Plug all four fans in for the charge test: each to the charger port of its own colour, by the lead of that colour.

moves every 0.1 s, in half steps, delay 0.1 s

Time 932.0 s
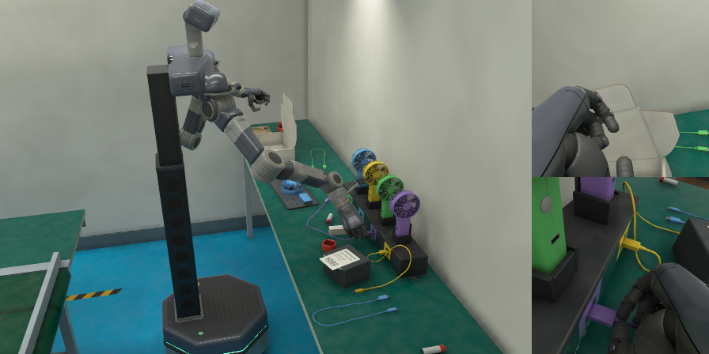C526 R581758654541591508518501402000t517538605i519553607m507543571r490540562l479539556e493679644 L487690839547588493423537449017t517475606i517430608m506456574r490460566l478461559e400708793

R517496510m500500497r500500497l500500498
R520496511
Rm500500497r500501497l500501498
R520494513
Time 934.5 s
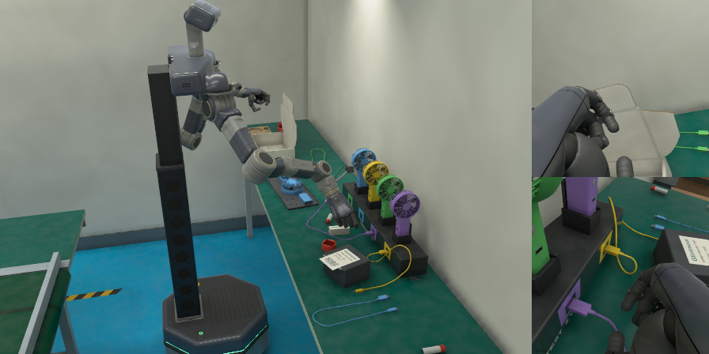C526 R571746658541591510523501403012t517528606i517566607m506543574r490540566l479539559e485675634 L487690839547588493423537449017t517475606i517430608m506456574r490460566l478461559e400708793

R462478608500470500500t500500501i500500501m500500501r500500501l500500501e508500506
R461486611500470500500t501503498i501495498m500500499r500500499l500500499e515504515
R461494611500470500500t500498501i499502501m500500501r500500501l500500501e521508521
R463498610500468500500e524512526
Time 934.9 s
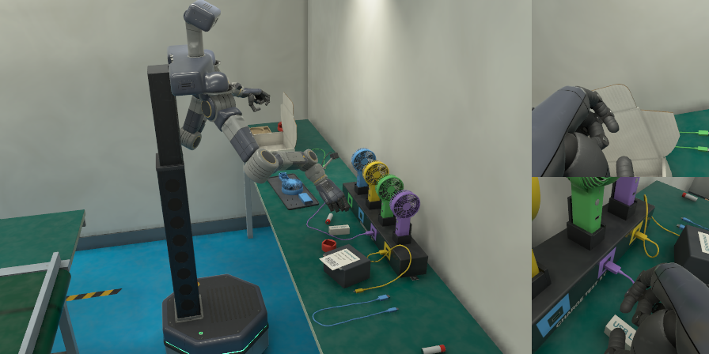C526 R563742682538591519543500410008t518530605i518563607m506543573r490540565l479539559e487675636 L487690839547588493423537449017t517475606i517430608m506456574r490460566l478461559e400708793

R463502610500468500500e526514532
R461506611501470502500i500501500e530514539
R460512609501470502500e532516545
R464518606500470500500e529520550
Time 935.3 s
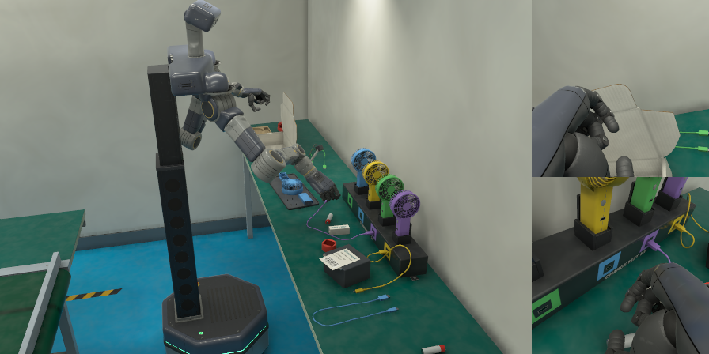C526 R555743707532591526563501422011t517528606i517566608m506543574r490540566l479539560e493678643 L487690839547588493423537449017t517475606i517430608m506456574r490460566l478461559e400708793

R469522594500474500500e522520550
R473526574500480500500e516518543
R481530549500486500500e509516533
R489530528500490500500e504512522
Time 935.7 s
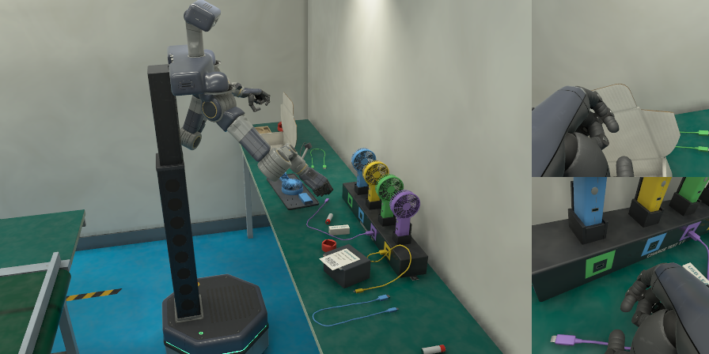C526 R548749726526591531576500435011t517528606i518566608m506543574r490540566l479539560e498682653 L487690839547588493423537449017t517475606i517430608m506456574r490460566l478461559e400708793

R495516512
R497504503
hold
hold
hold
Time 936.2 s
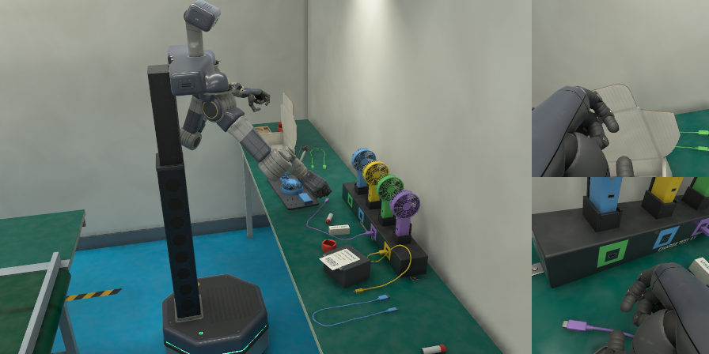C526 R547752728525591532578500437011t517528606i518566608m506543574r490540566l479539560e499684656 L487690839547588493423537449017t517475606i517430608m506456574r490460566l478461559e400708793

hold
R499498498
hold
R499498498
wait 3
R504508507
R511518516
R517526522500502500500i500499500
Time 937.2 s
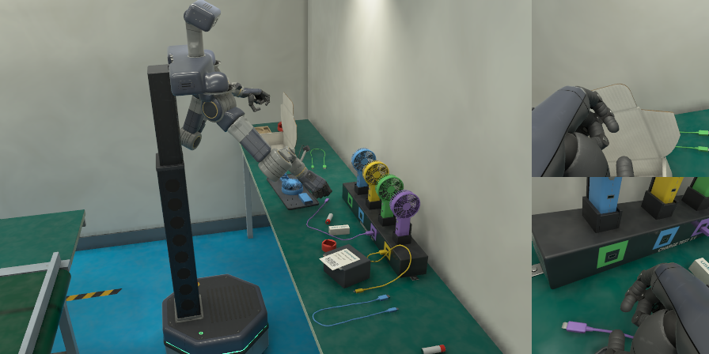C526 R548753729525591532578500437011t517528606i518566608m506543574r490540566l479539560e499684657 L487690839547588493423537449017t517475606i517430608m506456574r490460566l478461559e400708793

R520532526
R520538527
R517540524499500498500e510510541
R511534518
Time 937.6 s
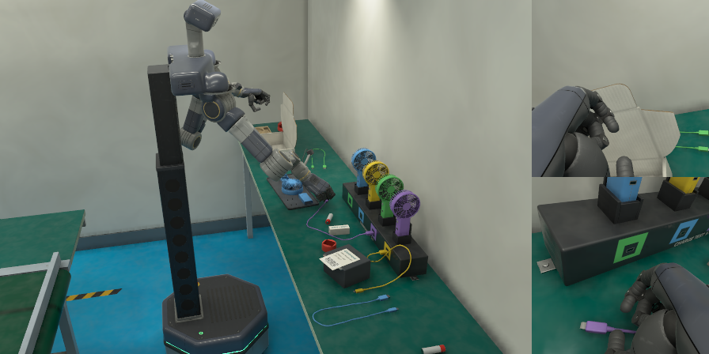C526 R553761735526591532577500437011t517528606i518565608m506543574r490540566l479539560e501688667 L487690839547588493423537449017t517475606i517430608m506456574r490460566l478461559e400708793

R505528509
R501522502
R500516500
R500512500
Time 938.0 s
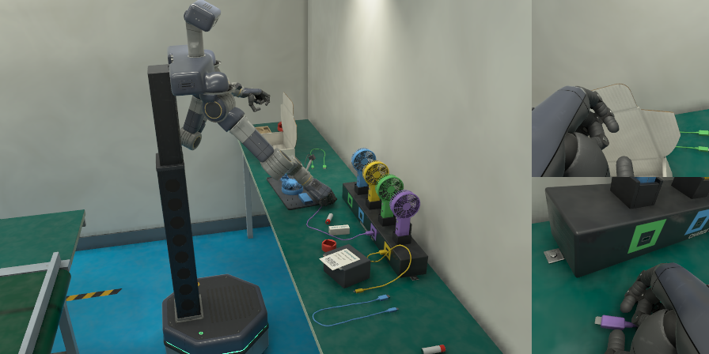C526 R554767737526591531577500437011t517528606i518565608m506543574r490540566l479539560e501689670 L487690840547588493423537449017t517475606i517430608m506456574r490460566l478461559e400708793

R499514498
R499514498t500500501
Rt500503501i500497501
Rt500504501i500496501
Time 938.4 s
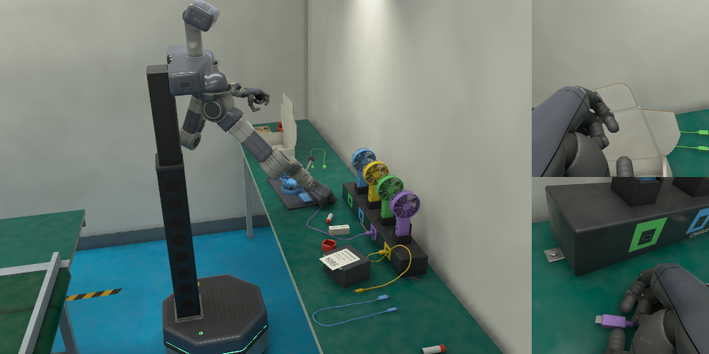C526 R555767737527591532577500437010t518529605i518565607m506543574r490540566l479539560e500690670 L486690839547588493423537449017t517475606i517430608m506456574r490460566l478461559e400708793

hold
Rt499504501i500496501
R496514501i500496501
Ri500496501
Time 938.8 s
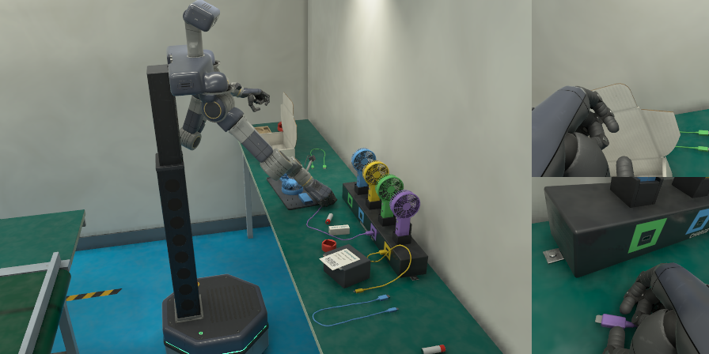C526 R555767737527591532577499437006t519531606i518562607m506543574r490540566l479539560e500690670 L487690839547588493423537449017t517475606i517430608m506456574r490460566l478461559e400708793

Rt499497501i500496501
Ri500496501
Rt499497501i500496501
Ri500496501
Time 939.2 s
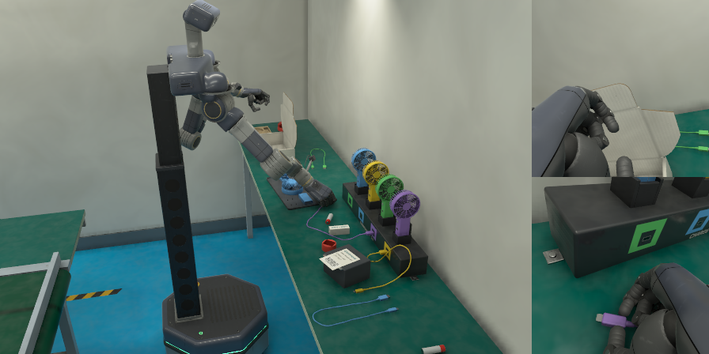C526 R555767737527591531577499436005t519531605i518558607m506543574r490540566l479539560e500690670 L487690839547588493423537449017t517475606i517430608m506456574r490460566l478461559e400708793

R492514502501500502500i500496501
Ri500496501
Ri500501501
Rt499505499i500497498m500500499r500500499l500500499
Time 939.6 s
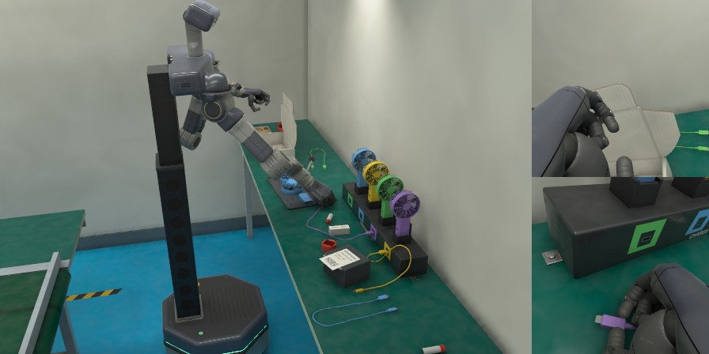C526 R555767736527591531577499436004t519530605i519556607m506543574r490540566l479539560e500690670 L487690839547588493423537449017t517475606i517430608m506456574r490460566l478461559e400708793

Rt500510497i502492496m500500497r500500497l501500497
Rt500513495i502488494
R496510501m500500497r500500497l501500497
R498500501t499511495i501487494m500500497r500500497l501500497
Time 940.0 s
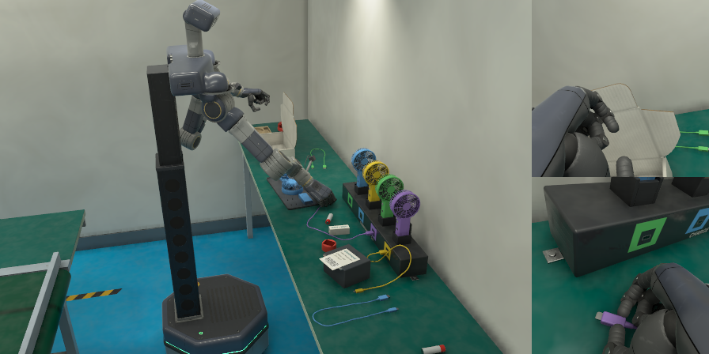C526 R555767737527591532577499436002t520533605i520557607m506543572r490540564l479539558e500690670 L487690839547588493423537449017t517475606i517430608m506456574r490460566l478461559e400708793

R498484501i500486493m500500497
R498468501m500500497r500500497l500500498e510486491
R498452501t500509494i503487492m500500497r500500497l500500498e513480486
R498436499t500505496i502491494m500500497l500500498e513478482
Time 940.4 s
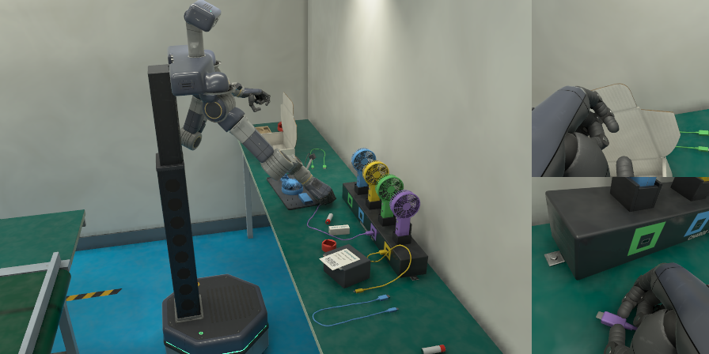C526 R555763737526591531577500436001t519534607i518557608m506543568r491540560l479539554e502687668 L487690840547588493423537449017t517475606i517430608m506456574r490460566l478461559e400708793

R498426499t499504497i501493495m500500497r499501497l500501498e513478480
R498436499e510480485
R499454498t499506496i502491494m500501498l500501499e507484490
R500476500t500507496i502489494r500501499l500501499
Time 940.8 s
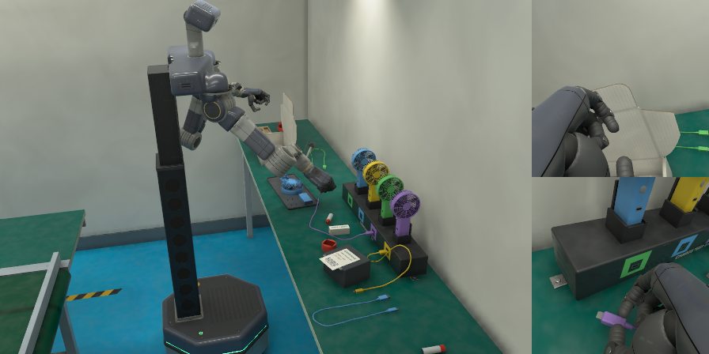C526 R554750737526591532577500436001t519534606i518557608m506543564r490541557l479540552e504684665 L487690839547588493423537449017t517475606i517430608m506456574r490460566l478461559e400708793

Rt500509495i502488493m500501499
Rt500510494i503487492m500501499r500502499l500501499
Rt500506496i501491494
Rt500504497i497493496
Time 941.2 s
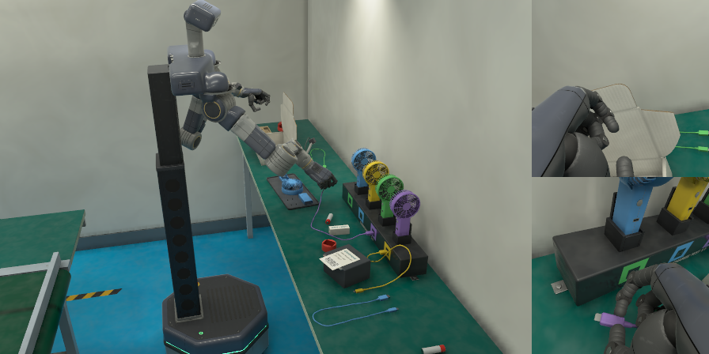C526 R555747737526591531577500436002t518534606i523556608m506545563r490542556l478541551e504683664 L487690839547588493423537449017t517475606i517430608m506456574r490460566l478461559e400708793

R498498499i500493496
hold
hold
hold
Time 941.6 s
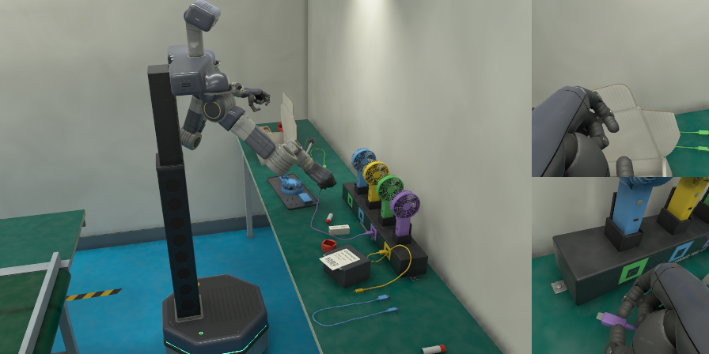C526 R555747737526591531577500436002t518534606i518557608m506545563r490543556l478542551e504683664 L487690839547588493423537449017t517475606i517430608m506456574r490460566l478461559e400708793

hold
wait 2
R491482482500504500500
R483462463500508500500
R478442444500510500500e488482449
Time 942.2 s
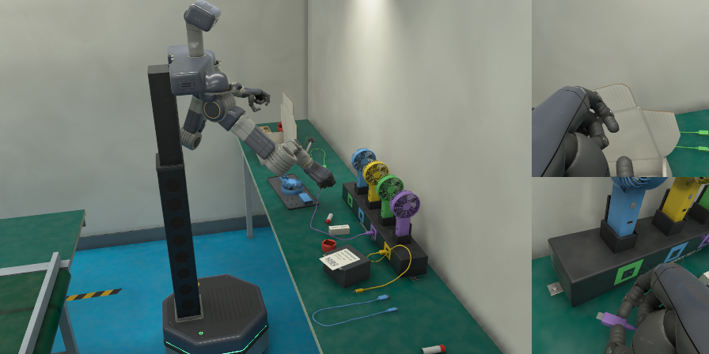C526 R554744735527591531576500435002t518534606i518557608m506545562r490543556l478542551e504683663 L487690840547588493423537449017t517475606i517430608m506456574r490460566l478461559e400708793

R474432430500512500500t500505497i502492495e485476440
R473430420500516500500t500506496i502490494e478476436
R472434416500516500500t500508495i502489493e471476435
R473442412500518500500t501509494i502488492e463476436
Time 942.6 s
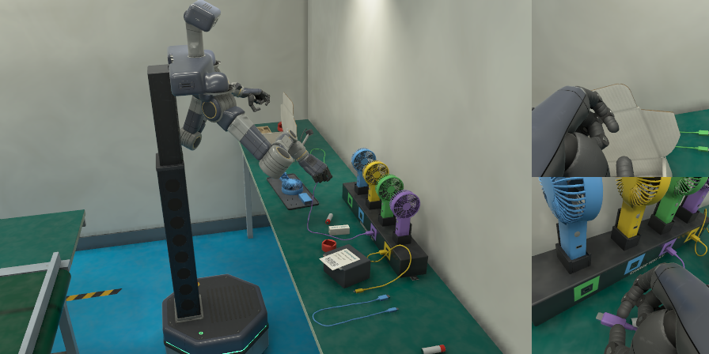C526 R548730719530591528569500427002t518534606i518557608m506545562r490543556l478542551e500678650 L487690839547588493423537449017t517475606i517430608m506456574r490460566l478461559e400708793

R478452407500520500500t501511493i503487491e455476436
R480462400500520500500i503486491e446474436
R481472397498520501500e441474438
R487480396498522501500t500509494i502488492e435474441
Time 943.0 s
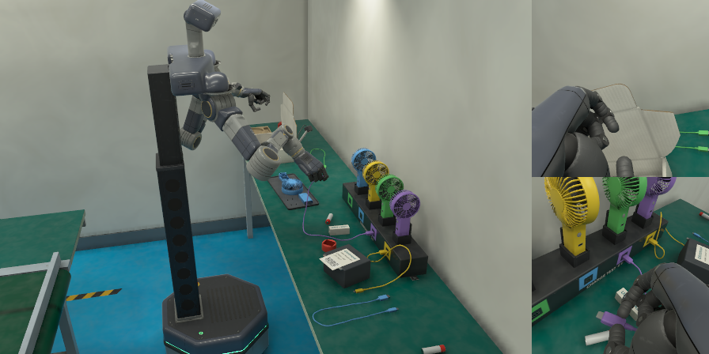C526 R544720698534591524558500418002t519534606i518557608m506545562r490543556l478542551e489673636 L487690839547588493423537449017t517475606i517430608m506456574r490460566l478461559e400708793

R491488394500522500500t499505496i502492495r500501499e431472447
R495494393500520500500t499503497i501493496e428472452
R497498393500520500500e428472460
R501504394500520500500e433476469
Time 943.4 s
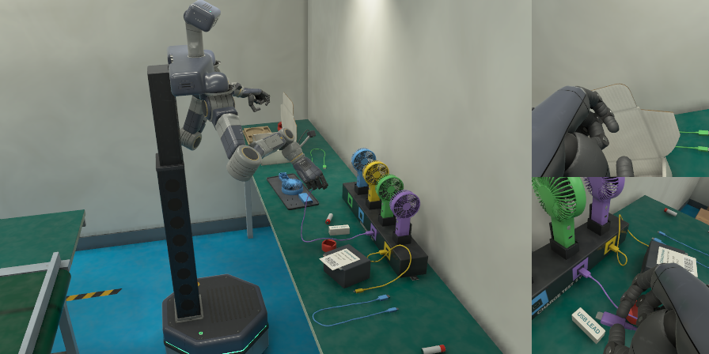C526 R542718674537591518544500410002t519534606i519557608m506545562r490543555l478542551e474667624 L487690839547588493423537449017t517475606i517430608m506456574r490460566l478461559e401708793

R507508394498520501500e442478477 Le494496502
R512510395498518501500e449482483
R518514395500518500500e461484488
R525518397500516500500e475488493
